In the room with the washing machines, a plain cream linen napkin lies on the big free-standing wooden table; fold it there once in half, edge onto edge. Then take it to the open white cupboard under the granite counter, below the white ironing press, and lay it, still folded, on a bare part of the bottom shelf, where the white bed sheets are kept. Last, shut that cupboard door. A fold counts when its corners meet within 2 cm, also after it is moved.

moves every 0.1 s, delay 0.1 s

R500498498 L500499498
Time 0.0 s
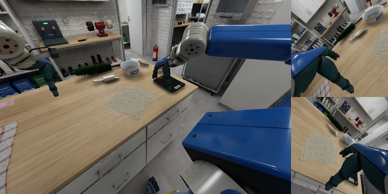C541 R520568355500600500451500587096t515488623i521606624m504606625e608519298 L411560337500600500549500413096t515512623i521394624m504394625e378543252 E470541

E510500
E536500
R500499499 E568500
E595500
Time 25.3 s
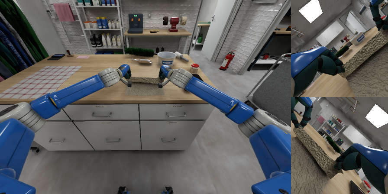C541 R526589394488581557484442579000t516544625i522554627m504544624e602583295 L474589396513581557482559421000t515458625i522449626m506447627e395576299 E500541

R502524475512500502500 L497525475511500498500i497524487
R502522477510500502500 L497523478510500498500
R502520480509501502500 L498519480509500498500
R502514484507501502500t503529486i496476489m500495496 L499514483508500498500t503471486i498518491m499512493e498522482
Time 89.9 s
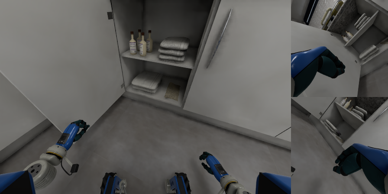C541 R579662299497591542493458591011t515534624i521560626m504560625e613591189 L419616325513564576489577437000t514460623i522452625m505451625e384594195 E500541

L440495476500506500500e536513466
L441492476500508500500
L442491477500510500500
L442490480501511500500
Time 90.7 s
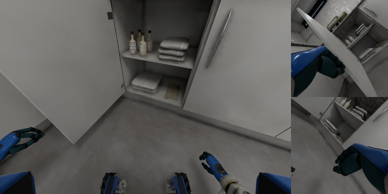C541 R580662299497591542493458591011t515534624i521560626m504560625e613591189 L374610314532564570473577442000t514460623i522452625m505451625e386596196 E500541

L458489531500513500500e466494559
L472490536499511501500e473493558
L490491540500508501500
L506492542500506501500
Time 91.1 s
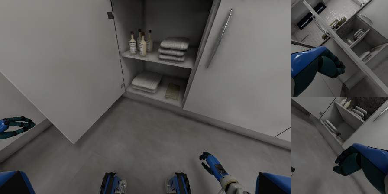C541 R580662299497591542493458591011t515534624i521560626m504560625e613591189 L363607327542564564465577447000t514460623i522452625m505451625e375594218 E500541

L519494545500504500500
L526494546499503500500
L527495541500502500500
L523495534500502500500
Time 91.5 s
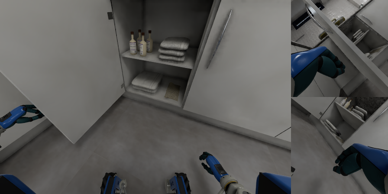C541 R580662299497591542493458591011t515534624i521560626m504560625e613591189 L372605344546564561462577448000t514460623i522452625m505451625e373593231 E500541

L517497524
L511497516500501501500
L505498507
hold
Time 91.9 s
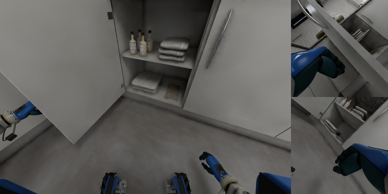C541 R580662299497591542493458591011t515534624i521560626m504560625e613591189 L377604351547564561461577449000t514460623i522452625m505451625e373594237 E500541

hold
L506498497
L514498495
L526497491
L536497488e505507477
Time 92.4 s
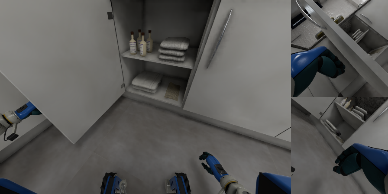C541 R580662299497591542493458591011t515534624i521560626m504560625e613591189 L380604350546564561460576449000t514460623i522452625m505451625e373594234 E500541

L547496485500499499500
L554495484
L560493484
L559492486500499500500
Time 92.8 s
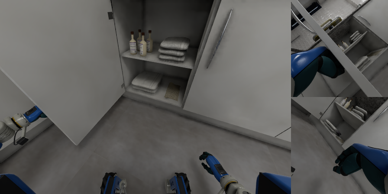C541 R580662299497591542493458591011t515534624i521560626m504560625e613591189 L398603345546564561462577448000t513461623i522452625m505451625e375595223 E500541

L560492488500498500500
L559492491
L560492494501499500500
L560491497501499500500
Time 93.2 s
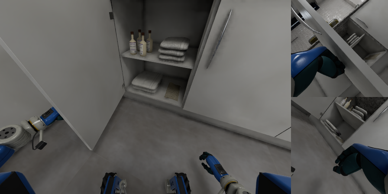C541 R580662299497591542493458591011t515534624i521560626m504560625e613591189 L418601341545564562463576447000t513460623i522452625m505451625e373591219 E500541

L561491500500498500500
L561491502
L560491504500498500500
L558491507501498499500
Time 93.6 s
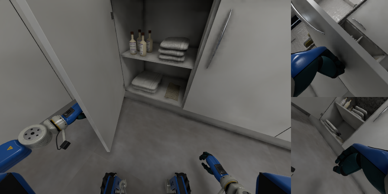C541 R580662299497591542493458591011t515534624i521560626m504560625e613591189 L441598340543564563464576447000t513460623i522452625m505451625e366578229 E500541

L556491511500497500500e503494563
L556493513500498500500e513515562
L557493515499499500500
L557492518500499500500
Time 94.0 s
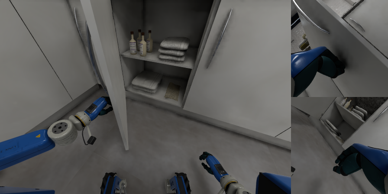C541 R579662299497591542493458591011t515534624i521560626m504560625e613591189 L463595344541564565466577446000t513460623i522452625m505451625e367573253 E500541

L556491521500498500500
L555491523e540523560
L554491526500499500500e544517557
L552491528500499500500e547513552
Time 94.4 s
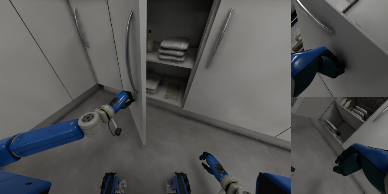C541 R580662299497591542493458591011t515534624i521560626m504560625e613591189 L488592353540564566467577445000t513460623i522452625m505451625e384585283 E500541

L550491531500498500500e549511547
L549491533500498500500e550507543
L547490536500498500500e551502539
L545490538500498500500e550498534
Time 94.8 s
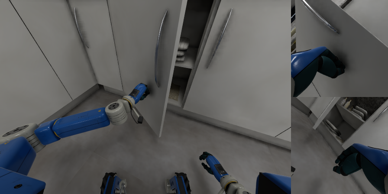C541 R579662299497591542493458591011t515534624i521560626m504560625e613591189 L505590363538564566468577444000t513460623i522452625m505451625e398588296 E500541

L543490541501498500500e549495530
L540491542501498500500e548492526
L538491544500498500500
L535490544500498499500
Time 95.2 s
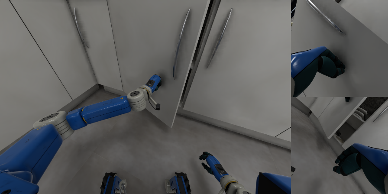C541 R579662299497591542493458591011t515534624i521560626m504560625e613591189 L524586381536564568469576443000t513460623i522452625m505451625e422585310 E500541

L531491543500498499500
L526492541
L520492535501498500500e534485510
L515493531
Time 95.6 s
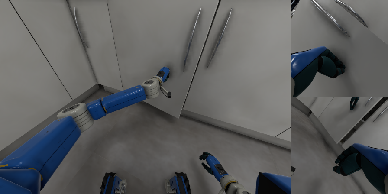C541 R579662299497591542493458591011t515534624i521560626m504560625e612591189 L537584397535565568471576442000t513460623i522452625m505451625e439580315 E500541

L512494527
L510495525500499499500
L510496521
L508496518i500498500e520487503
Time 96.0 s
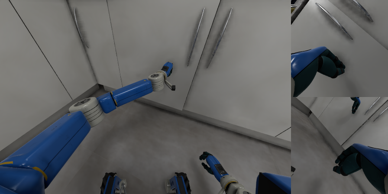C541 R579662299497591542493458591011t515534624i521560626m504560625e613591189 L541582406534564569472577442000t513460623i522452625m505451625e446576316 E500541

L505496513e514488503
L503496509e510491502
hold
hold
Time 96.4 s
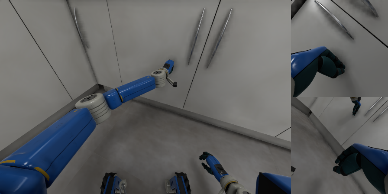C541 R579662299497591542493458591011t515534624i521560626m504560625e612591189 L544581412534564569472577442000t513460623i522452625m505451625e452572317 E500541

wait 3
L499498500
L498498500
hold
hold
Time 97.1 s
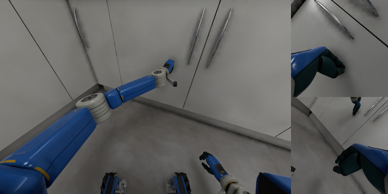C541 R579662299497591542493458591011t515534624i521560626m504560625e612591189 L544581413533564569472577442000t513460623i522452625m505451625e452572317 E500541

hold
L501498502
L502498505
hold
hold
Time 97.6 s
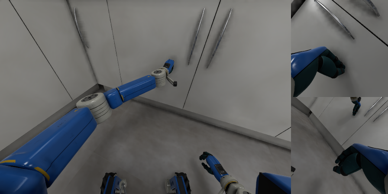C541 R579662299497591542493458591011t515534624i521560626m504560625e613591189 L544581413533564569472577442000t513461623i522452625m505454624e453572317 E500541

L501500502m499496501
Lt501496499
hold
L498500500t501497499i501496501m500495502
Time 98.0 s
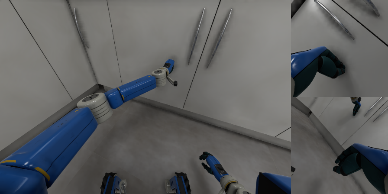C541 R579662299497591542493458591011t515534624i521560626m504560625e613591189 L545581413534564569472577442000t514462623i521453625m504455623e454572317 E500541

L495501496t501500500i502492502m500492503
L490503487t500506500i502488502m499488503
L484504476t500507500i501488501m500489501
L478505464t500510500i500491499m500489500
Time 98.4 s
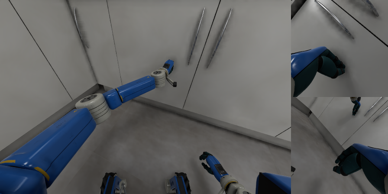C541 R579662299497591542493458591011t515534624i521560626m504560625e612591189 L543582412533564569472577442000t514462623i522449626m504447625e451573317 E500541

L473507457i499490499e455517493
L471508453t501508501i499488500m500491501e454517490
L470508451i499491500m500494500e456516487
L472508454t501506501i500492500m500493500e462516485
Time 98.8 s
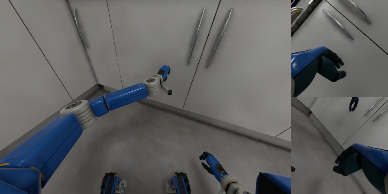C541 R579662299497591542493458591011t515534624i521560626m504560625e612591189 L533585396534564569472577442022t514472624i522435626m504436625e434580315 E500541

L475507459i500496500e467513485
L480506467t500504500i500496500m500496500
L486504477t500502500
L492501487i499499500
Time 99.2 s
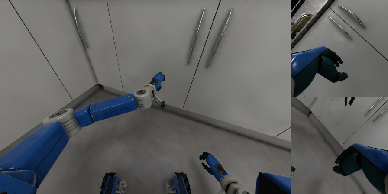C541 R579662299497591542493458591011t515534624i521560626m504560625e612591189 L523588380534564569472577442036t515479624i522428626m504428625e419587308 E500541

L496500494
hold
hold
hold
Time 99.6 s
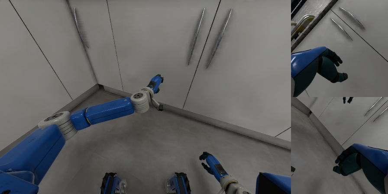C541 R579662299497591542493458591011t515534624i521560626m504560625e612591189 L522589377534564569472577442037t515479624i521427626m504428625e418587307 E500541

hold
hold
hold
hold
